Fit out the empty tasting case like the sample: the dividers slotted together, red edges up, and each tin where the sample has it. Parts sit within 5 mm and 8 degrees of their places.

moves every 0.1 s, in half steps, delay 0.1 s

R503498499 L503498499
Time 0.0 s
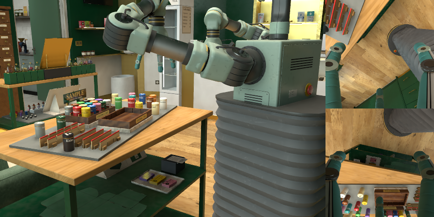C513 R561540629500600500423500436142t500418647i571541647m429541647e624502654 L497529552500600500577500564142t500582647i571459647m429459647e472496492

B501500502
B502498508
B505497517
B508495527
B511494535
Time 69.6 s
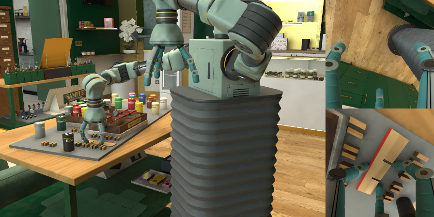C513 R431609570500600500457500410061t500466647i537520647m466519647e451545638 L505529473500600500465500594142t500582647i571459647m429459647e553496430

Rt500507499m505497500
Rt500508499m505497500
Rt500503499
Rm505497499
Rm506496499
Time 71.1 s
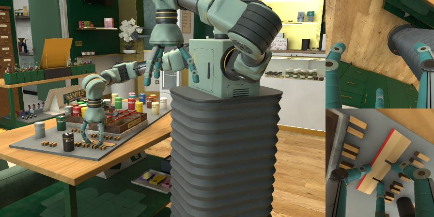C513 R431609571499600500457500409046t500472646i530517646m474517646e451545638 L505529473500600500465500594142t500582647i571459647m429459647e553496430

R503488503t500506498i496497499m507493497
R503482503t500505499i496497499m507493497
R501474503t500506498i496497498m506494497
R502470501t500507499i492496498m508495498
R502466501t500507498i492496498m507495498
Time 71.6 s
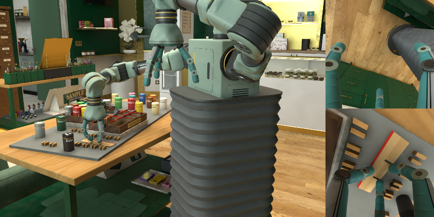C513 R431607571500600500458500409029t500480644i524514644m483510643e451544638 L504529474500600500465500594142t500582647i571459647m429459647e553496430

R502464501t500498503i501501503m497502504
R502472501t500498504i502501504m496502505
Ri501500503m497502504
Rt500503501i497498501m502499502
Rt500505500i496497500m504498500
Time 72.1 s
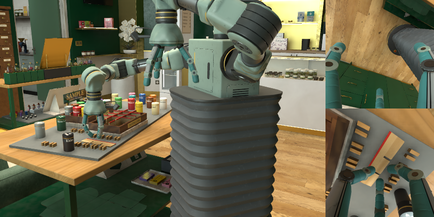C513 R431602571500600500458500409026t500481647i522513647m483510647e450541638 L504529473500600500465500594142t500582647i571459647m429459647e553496430

Rt500506500i495497500m505497500
Rt500506500i495497500m505497500
Rt500506500i495497500m505497500
Rt500506500i495497500m505497500
Rt500506500i495497500m505497500
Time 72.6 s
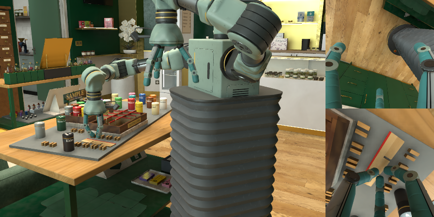C513 R431602571500600500458500409010t500490647i515509647m490506647e450541638 L504529474500600500465500594142t500582647i571459647m429459647e553496430

Rt500505500i495497500m505497500
Rt500493499i499500499m496502499
R501498503500496500500
R501500503500492500500i501501500
R501504504500482500500
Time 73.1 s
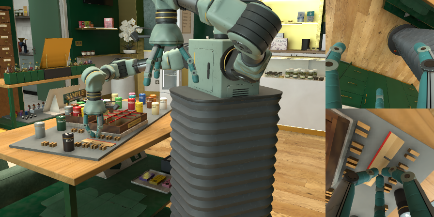C513 R431602571500600500458500409009t500487646i511507646m490506646e450541638 L504529474500600500465500594142t500582647i571459647m429459647e553496430

R501508504500474500500
R500510506500466500500
R500512506500462500500
R501512509500460500500
R502512507500458500500
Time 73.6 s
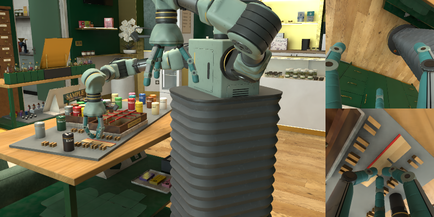C513 R431604571500600500478500402012t500486646i512507647m488507646e450541639 L504529474500600500465500594142t500582647i571459647m429459647e553496430

R500510506500460500500
R501510504500466500500
R501508504500474500500
R503506505500484500500
R503508503
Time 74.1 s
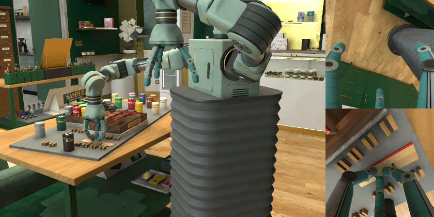C513 R430607572500600500503500400012t500486646i512507647m488507646e450540639 L504529474500600500465500594142t500582647i571459647m429459647e553496430

R501510503500496500500
R502510501
R502508501
R507504498
R512504495
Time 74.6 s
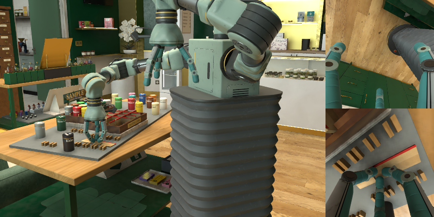C513 R431608572500600500506500400011t500486646i512506646m488507646e451541639 L505529474500600500465500594142t500582647i571459647m429459647e553496430

R524504491i501501500
R536504486t500500501
R546502481i502502501m500501501
R551502476i502501501
R554504475
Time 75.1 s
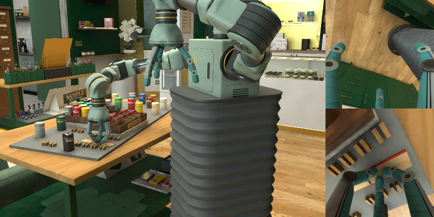C513 R436608570499600500506500400011t500487646i512507646m488506646e451542639 L504529474500600500465500594142t500582647i571459647m429459647e553496430

R554504475t500499501m500502501
R553504477
R551504478t500498501i501501501
R543504482m501504500
R533504487
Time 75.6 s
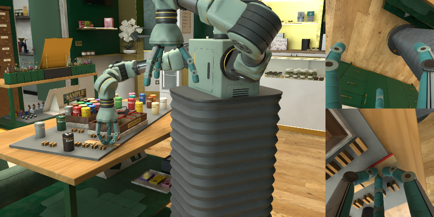C513 R445608565499600500506500400012t500487647i512507647m486505647e450544635 L504529474500600500465500594142t500582647i571459647m429459647e553496430

R523500495t500498500m502504500
R516494497m503504500
R515484498t500498500
R521474492t500500499i501500500
R540472481t500501500i500499500m500498500
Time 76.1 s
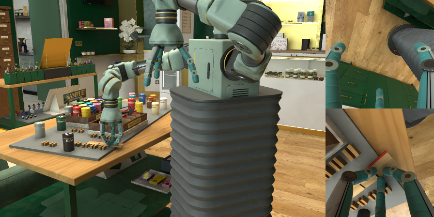C513 R450607563500600501506501400014t500485647i513508647m488510647e450544633 L504529473500600500465500594142t500582647i571459647m429459647e553496430

R558478470
R565488466m499498500
R560494471
R539498483m500499500
hold
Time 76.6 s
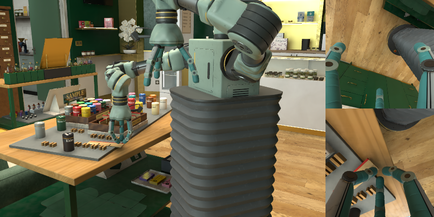C513 R460604557500600501506501400013t500486647i513507647m488508647e449544627 L505529473500600500465500594142t500582647i571459647m429459647e553496430

R506498500
hold
hold
R492498506498492499500
R480498510498482499500
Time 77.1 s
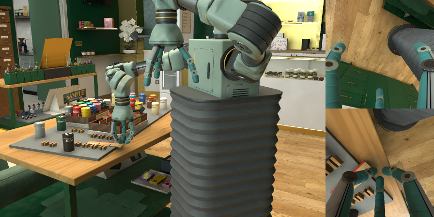C513 R462604557500600501506501400012t500486647i513507647m488507647e449545625 L504529473500600500465500594142t500582647i571459647m429459647e553496430

R456500520500460500500
R435500528500442500500
R415500536500424500500
R403498541499414502500
R398498543499408502500
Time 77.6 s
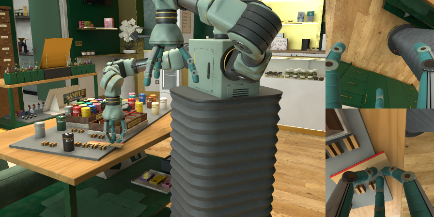C513 R450605561501600500540500408012t500486647i513507647m488507647e448540630 L504529473500600500465500594142t500582647i571459647m429459647e553496430

R398498543499406502500
R398500543500406500500
R398500543500408500500
R404504539500418500500
R414508534499432502500
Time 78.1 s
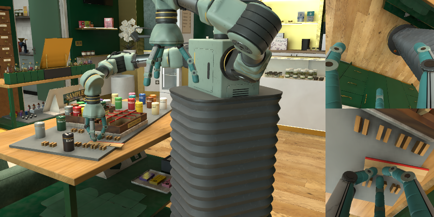C513 R428605569501600500588500453012t500486647i513507647m488507647e448533635 L504529474500600500465500594142t500582647i571459647m429459647e553496430

R438516524499456502500
R460518515499476502500
R482518509
R494516505
R504510501
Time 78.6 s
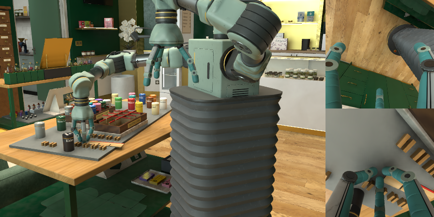C513 R417608573500600500597500477012t500486647i513507647m488507647e448532635 L504529474500600500465500594142t500582647i571459647m429459647e553496430

R506506500
R516504497i499500500
R525504495
R536504492i499502500m500501500
R545504491t500503499i500501500
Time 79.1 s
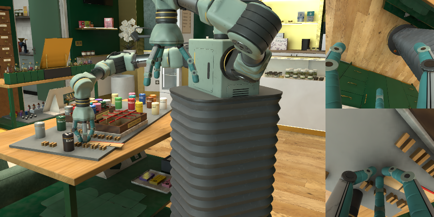C513 R418609573499600500597501477013t500483648i512507647m488507647e448533635 L504529474500600500465500594142t500582647i571459647m429459647e553496430

R549504490
R549504490t500504499
R542504492t500504498
R535504494t500504498
R522496496t500502499
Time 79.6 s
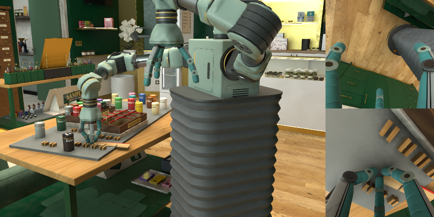C513 R426609571499600500597501477011t500486647i512506646m488506646e449533636 L505529474500600500465500594142t500582647i571459647m429459647e553496430

R513490500t500499501
R511480499i501503501m499503501
R513472498500504500500m499501500
R536474492500522500500
R561480488500546500500
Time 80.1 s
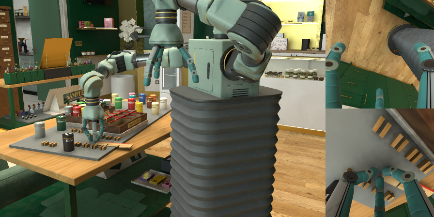C513 R429606570500600500597500476012t500486647i512507647m488507647e449532636 L504529474500600500465500594142t500582647i571459647m429459647e553496430

R586488481500570500500i500499500e500514494
R598492474500584500500e499520489
R605496472498592499500
R607496473498594499500
R603496474499590497500
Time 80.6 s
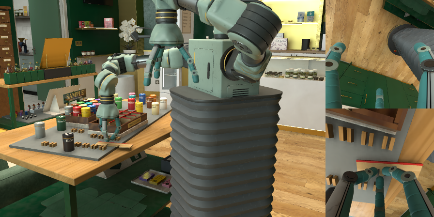C513 R447605566499600500572500431012t500486647i512507647m488507646e449534636 L505529474500600500465500594142t500582647i571459647m429459647e553496430

R593496477501582498500
R572498483501564498500
R550498488500544500500
R526498496500524500500
hold
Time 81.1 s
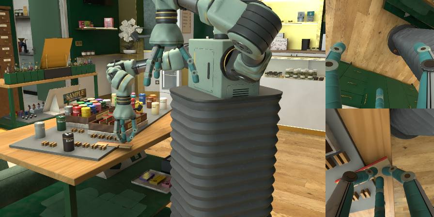C513 R463604562500600500533500405012t500486647i512507647m488507646e449542631 L505529473500600500465500594142t500582647i571459647m429459647e553496430

hold
hold
Rt500496500i503502500m497502500
Rt500487500i510507500m490506500
Rt500480500i517511500m483510500
Rt500479500i519511500m481511500
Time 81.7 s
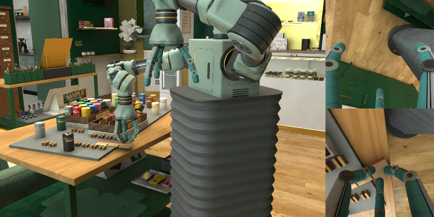C513 R464605561500600500528500404027t500478647i518510647m482511646e449543630 L504529473500600500465500594142t500582647i571459647m429459647e553496430

hold
Rm493504500
hold
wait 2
R499506502
R499514504
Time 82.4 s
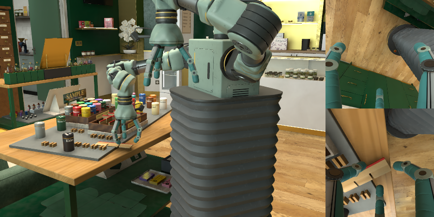C513 R464605561500600500528500404063t500460647i534520647m466520646e449543630 L504529473500600500465500594142t500582647i571459647m429459647e553496430

R499524504
R499528502
R501528503
R502522501
R502514501
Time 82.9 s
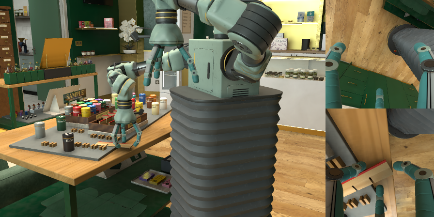C513 R463609562500600500528500404063t500460647i534520647m466520646e450546630 L504529473500600500465500594142t500582647i571459647m429459647e553496430

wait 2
R501498503
hold
Rt500505500i496498500m503498500
Rt500506500i495497500m504498500
Rt500506500m504498500
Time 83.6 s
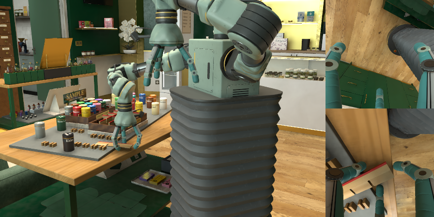C513 R463611562500600500528500404061t500461647i534519647m467519646e450547630 L504529473500600500465500594142t500582647i571459647m429459647e553496430

Rt500506500i495497500m504498500
Rt500506500i495497500m504497500
Rt500506500i495497500m504497500
Rt500506500i495497500m504497500
Rt500503499i496498499m504498499
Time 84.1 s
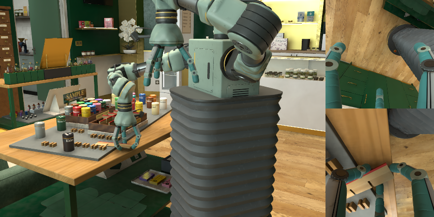C513 R463611562500600500528500404046t500471647i527515647m472516647e450547630 L504529473500600500465500594142t500582647i571459647m429459647e553496430

Rt500507497i491495496m509495497
Rt500511495i486492493m515491494
Ri488493494
R501494503i492495497m513490495
R501488503t500506499i494496499m506496498
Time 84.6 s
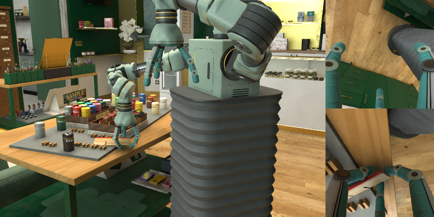C513 R463611562500600500528500404023t500480644i516509642m482511643e450547630 L504529473500600500465500594142t500582647i571459647m429459647e553496430

R501482503t500495504i506503505m495503505
R499476502t500497504i504502505m496503505
R497474503t500499503i502501504m498501504
R492470504t500504501i498499501m502499501
R488468505t500505500i496498500m504497500
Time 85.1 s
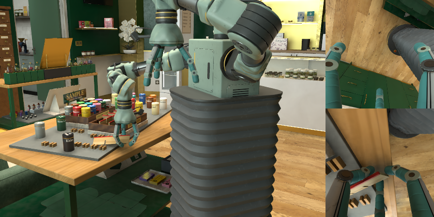C513 R463608562500600500529500404024t500480647i517510647m482510646e450545630 L505529473500600500465500594142t500582647i571459647m429459647e553496430

R486468506t500506500i495498500m505497500
R484472505t500506500i496498500
R484476505t500505500i495497500m505497500
R488484505t500506500i495497500m505497500
Rt500506500i495497500m505497500
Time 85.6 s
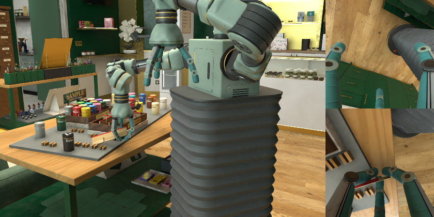C513 R460603562500600500528500404011t500488647i512507647m488507647e449541632 L504529473500600500465500594142t500582647i571459647m429459647e553496430

Rt500506500i495497500m505497500
Ri495497500m505497500
Rt500505497i494496496m506496496
Rt500510495i489493493m511493493
R504504501t500513493i485491490m515491490
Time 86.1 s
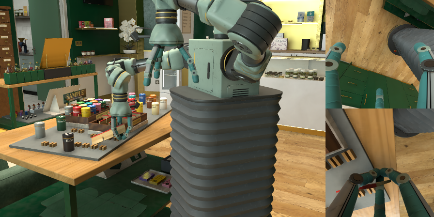C513 R459602563500600500529500404000t500493648i507504648m493504648e449540632 L504529473500600500465500594142t500582647i571459647m429459647e553496430

R508510500t500513493i484490490m516491490
R513522500t500513493
R518528497
R518534497
R520534496
